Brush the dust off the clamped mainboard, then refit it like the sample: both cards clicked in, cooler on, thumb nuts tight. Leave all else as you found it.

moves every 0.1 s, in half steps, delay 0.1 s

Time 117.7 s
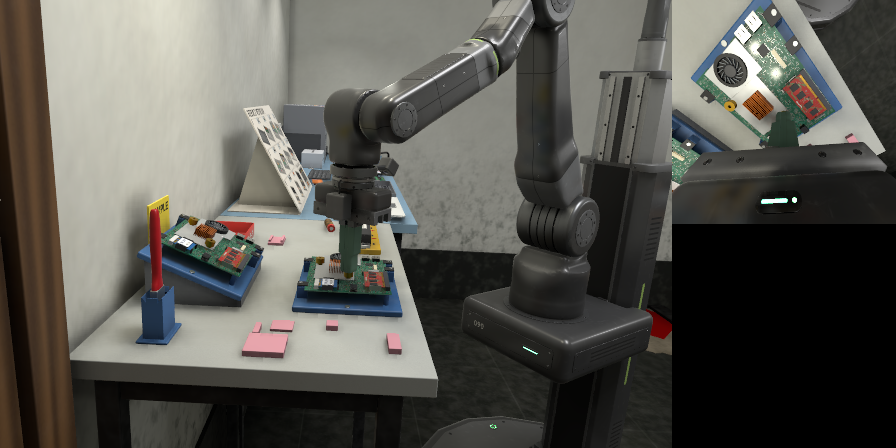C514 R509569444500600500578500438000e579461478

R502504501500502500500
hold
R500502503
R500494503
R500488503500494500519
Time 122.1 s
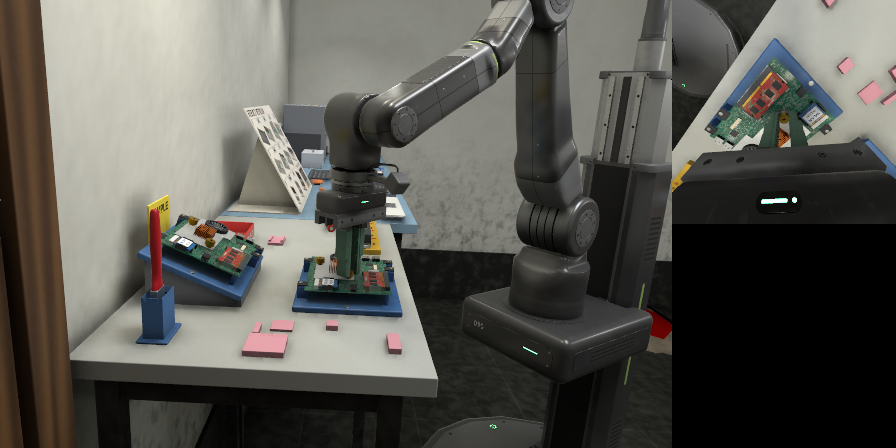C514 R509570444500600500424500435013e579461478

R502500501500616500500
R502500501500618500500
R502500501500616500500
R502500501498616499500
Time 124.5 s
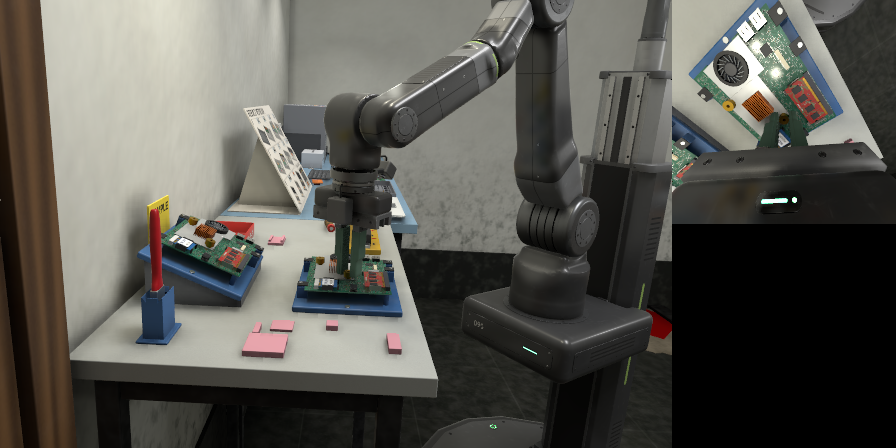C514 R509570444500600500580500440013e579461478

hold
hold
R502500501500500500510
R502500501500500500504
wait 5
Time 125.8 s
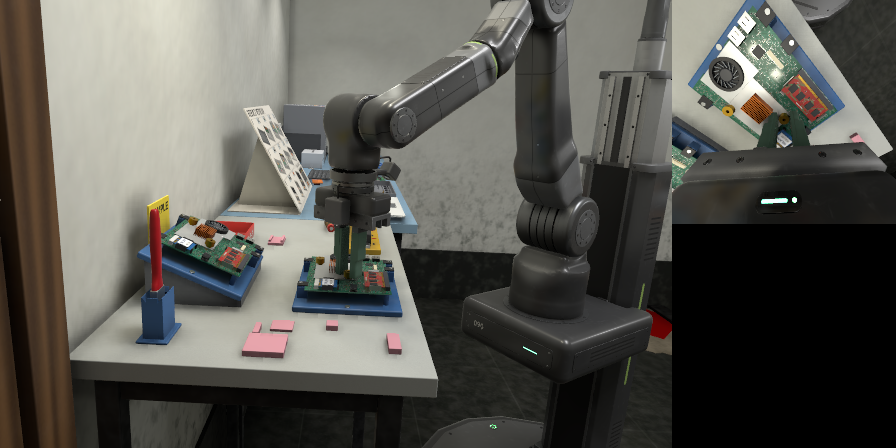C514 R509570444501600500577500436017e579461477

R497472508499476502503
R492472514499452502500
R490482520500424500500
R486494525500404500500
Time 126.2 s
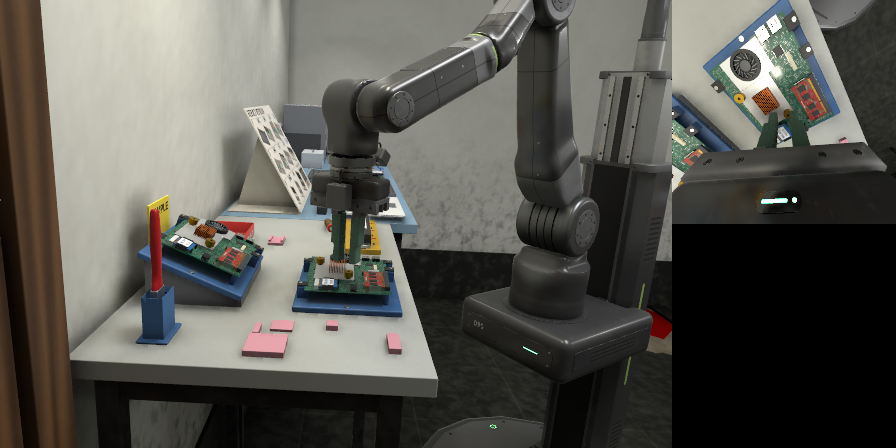C514 R508565446500600500590500457018e580460480

R483500528500396500500
R483500528502394501500
R482500526502392501500
R482500526500392500500
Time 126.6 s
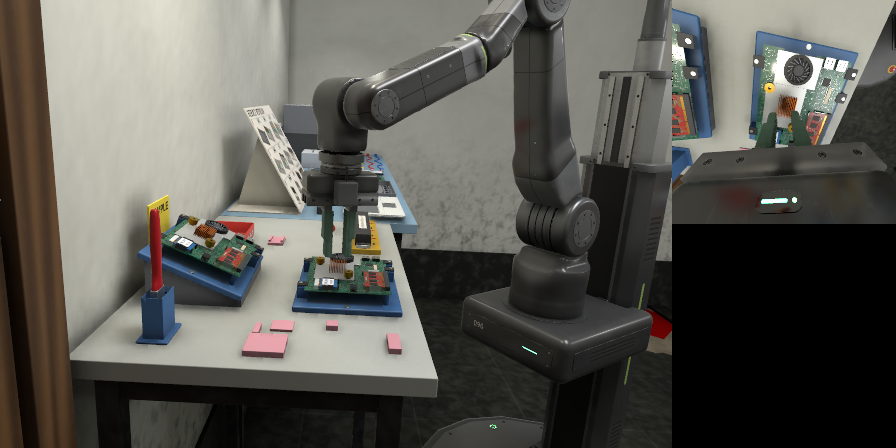C514 R504565451500600500594500533020e579460481

R483500528500394500500
R483498528500396500500
R486498525500402500500
R488502521500412500500
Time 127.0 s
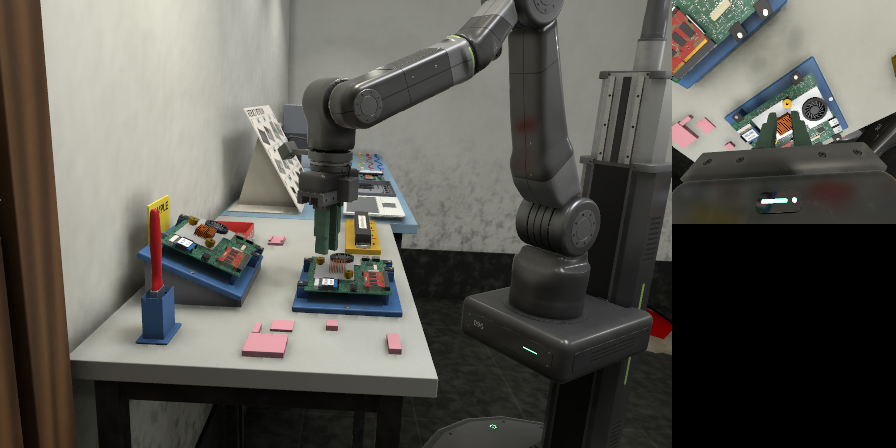C514 R499565457500600500543500590020e576461483

R493508515500438500500
R495516509500466500500
R499522504500486500500
R500522503
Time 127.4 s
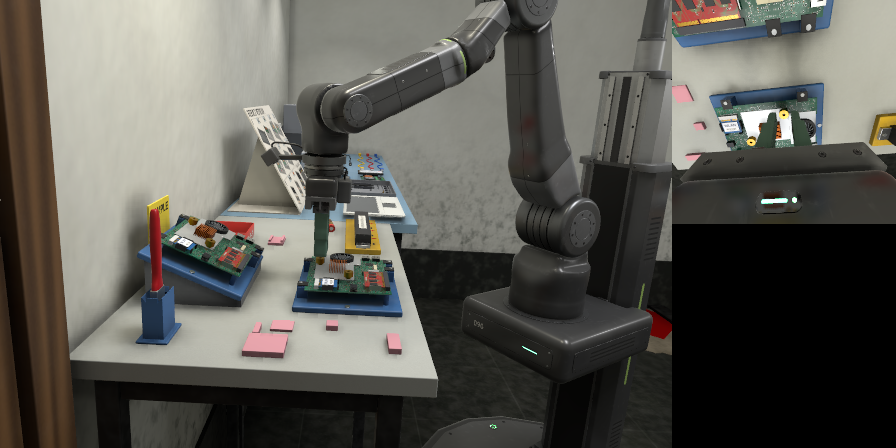C514 R498568460500600500505500600020e574461483

R502512501
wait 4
R503500500
hold
R501498498
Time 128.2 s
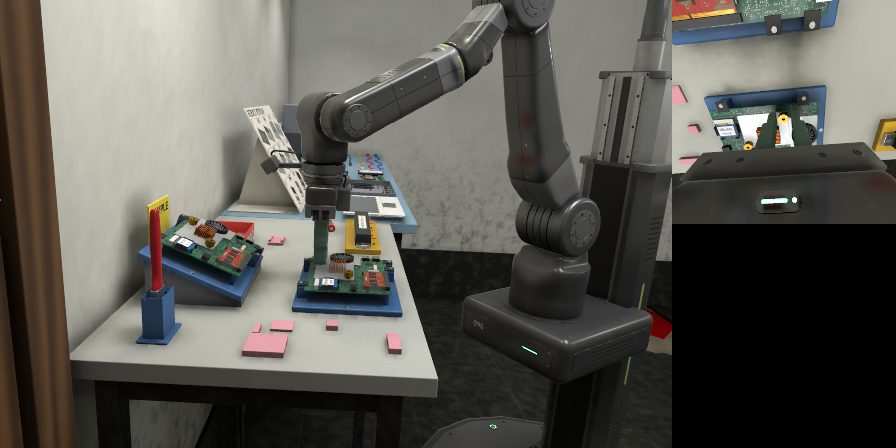C514 R498571460500600500504500600020e573462482

hold
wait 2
R502500501500498500480
hold
R502498501
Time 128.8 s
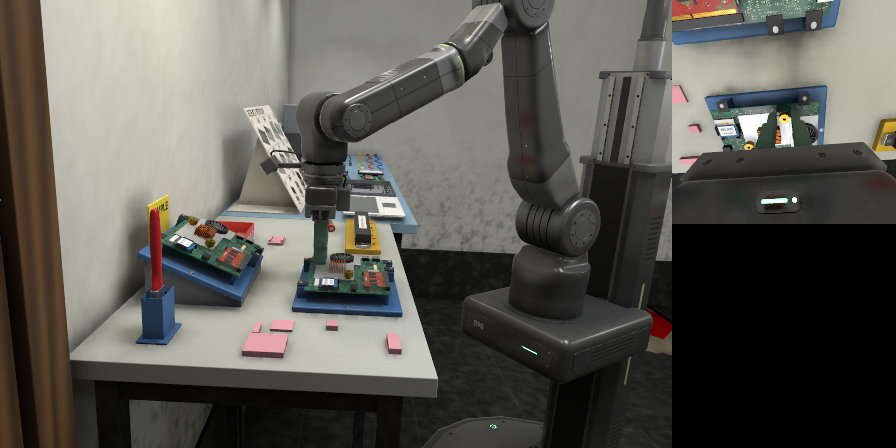C514 R498570460500600500504500600020e573462482

hold
hold
hold
R502498501499520502500
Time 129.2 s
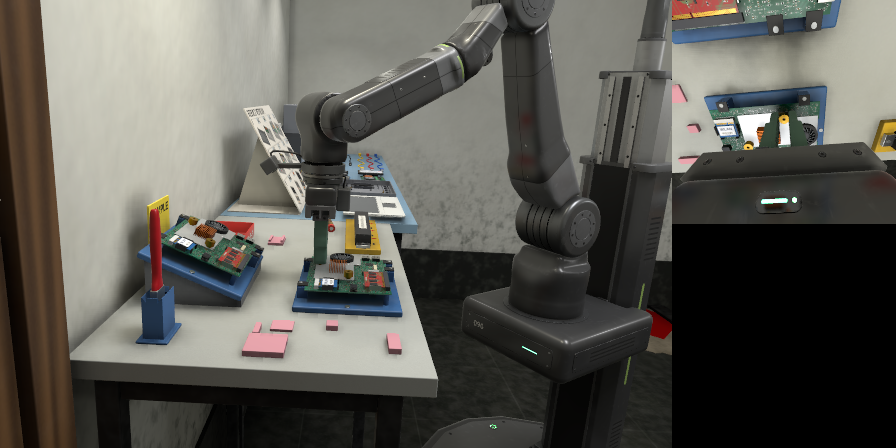C514 R498570460501600500503500600013e572462482

R502498501499552502500
R503498500500576500500
R503498500500584500500
R503498500500586500500
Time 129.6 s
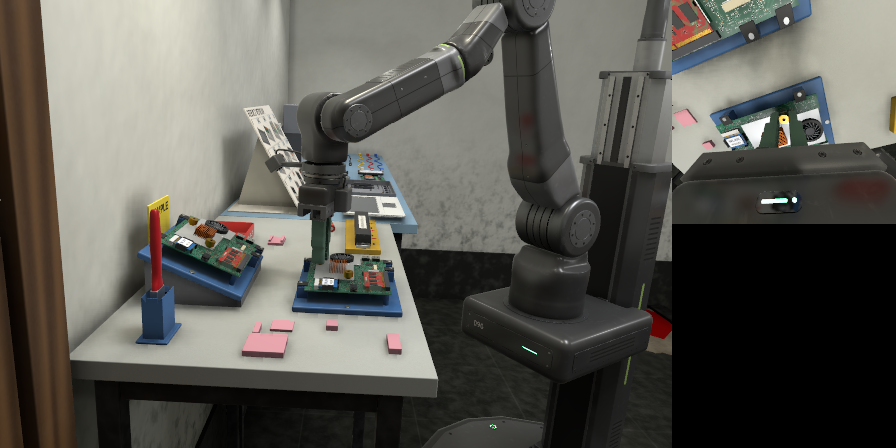C514 R498570460500600500535500594013e573462482

R502498501500586500500
R502498501500582500500
R502498501500576500500
R502500501500568500500
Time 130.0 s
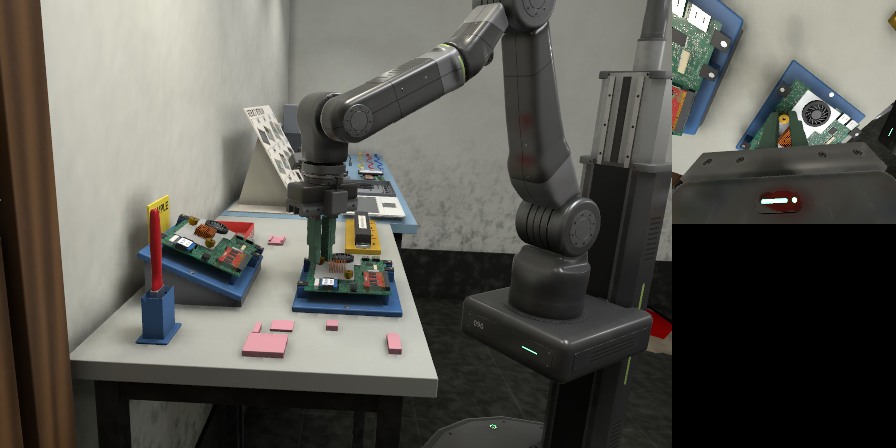C514 R498570460500600500583500555014e573462482

R502500501500558500500
R502500501500542500500
R502498501500522500500
hold
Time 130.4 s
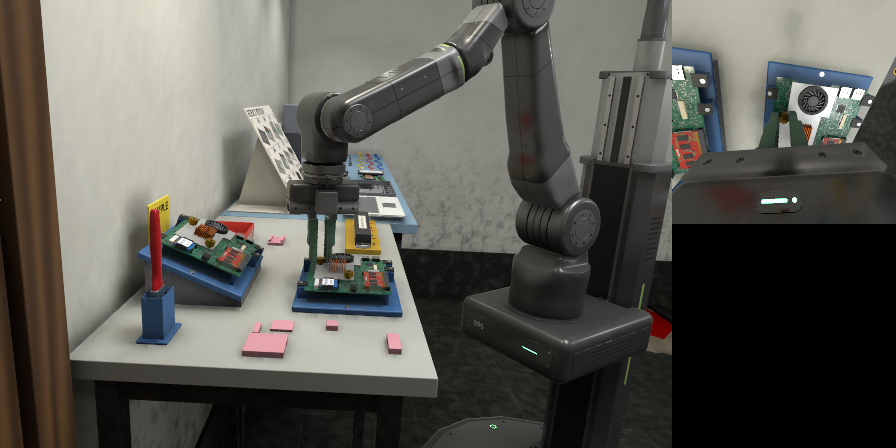C514 R498570460500600500599500517014e573462482

hold
R503498500500500500510
R503498500500500500503
hold
hold
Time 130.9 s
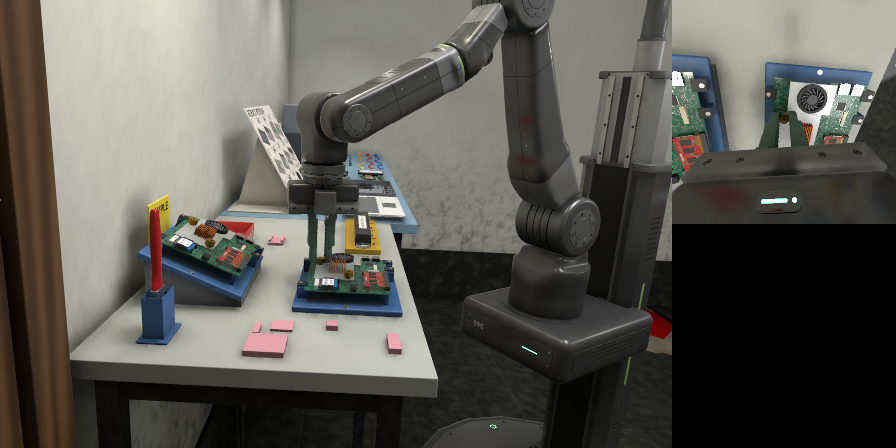C514 R498570460500600500599500514015e573462482

hold
hold
hold
hold
R503472500
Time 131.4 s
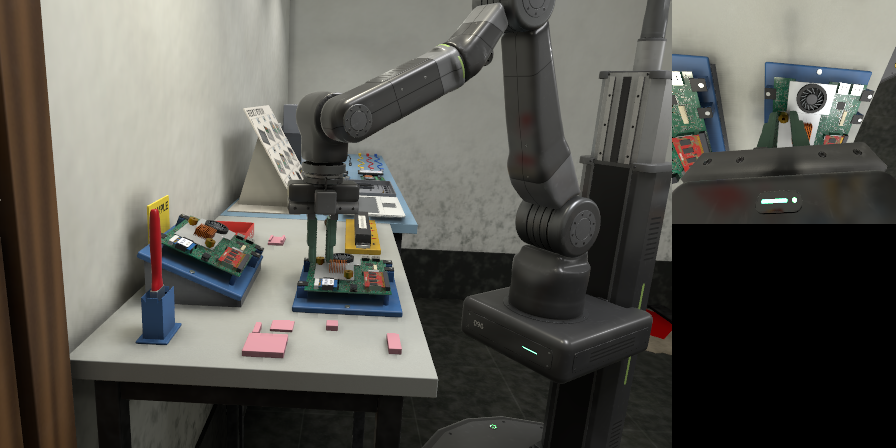C514 R498570460500600500599500514017e573462482

R505446497499500502540
R516428482499500502540
R525428469500500500540
R524438466501500498540
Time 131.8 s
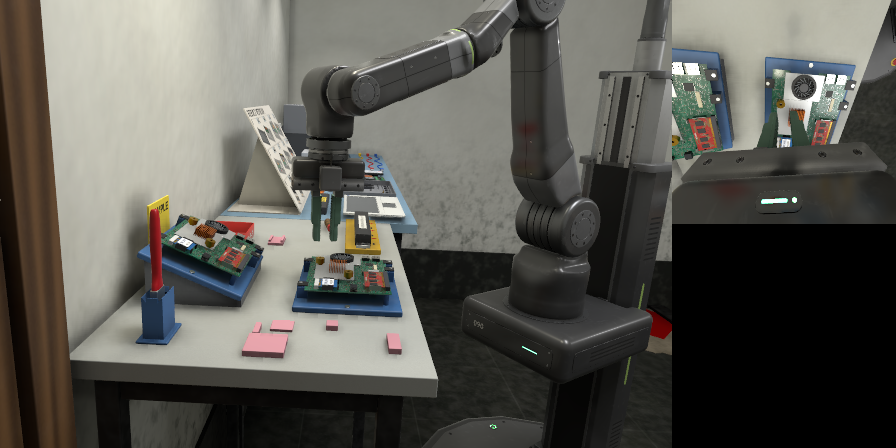C514 R500559457500600500599500514017e578460484

R520456475501500498540
R511478486500500500540
R505494497500500500523
hold
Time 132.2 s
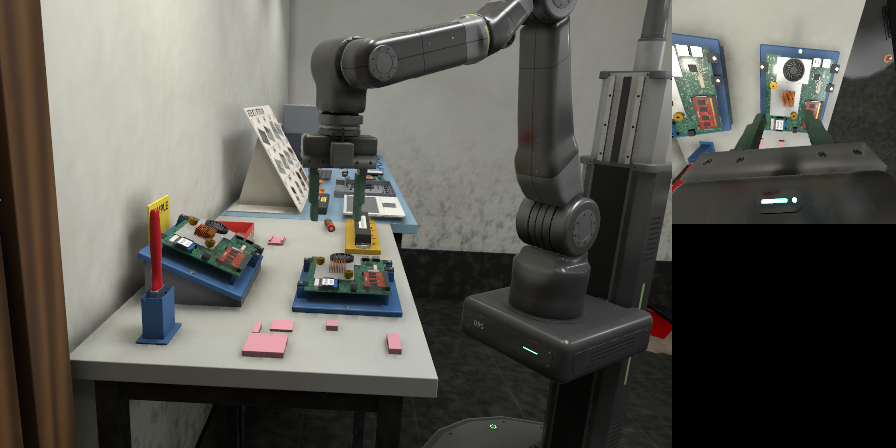C514 R503551452500600500599500514062e583458485

hold
hold
hold
hold
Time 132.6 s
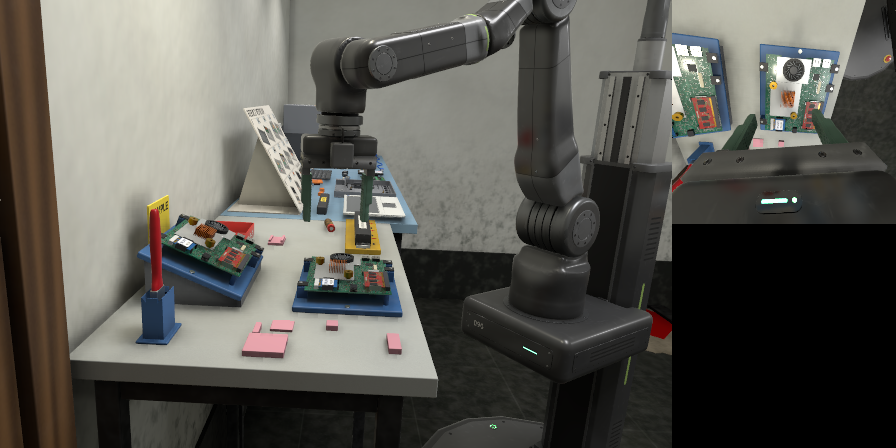C514 R503551452500600500599500514080e583458484

hold
hold
hold
hold
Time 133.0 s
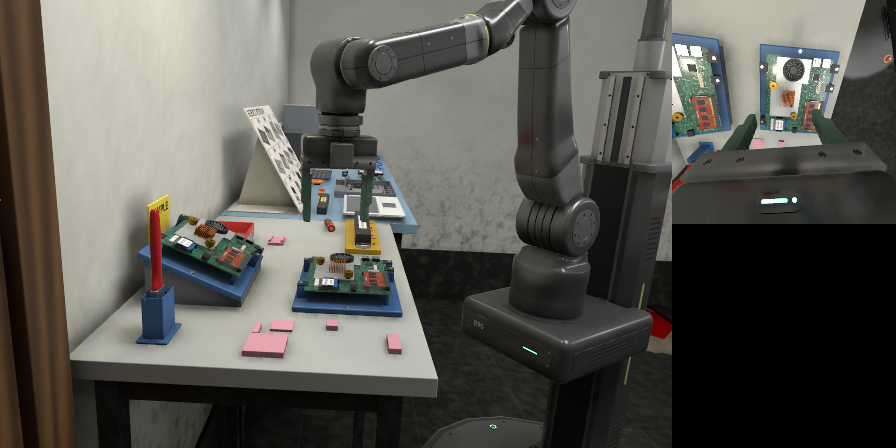C514 R503551452500600500599500514080e583458484

done
